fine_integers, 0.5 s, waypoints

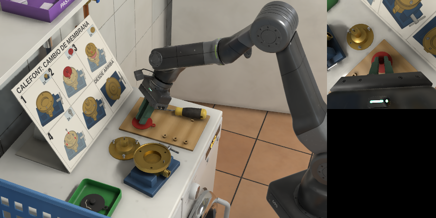R 473 -425 31, 50 4 -87, 7 -100 -1, 14. Camera 923 725 1152, -31 -68 -66, -91 40 1
47267,-42519,3057,-30095,-1056,-8042,1450

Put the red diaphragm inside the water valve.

48138,-39328,9442,-30174,-653,-8055,0
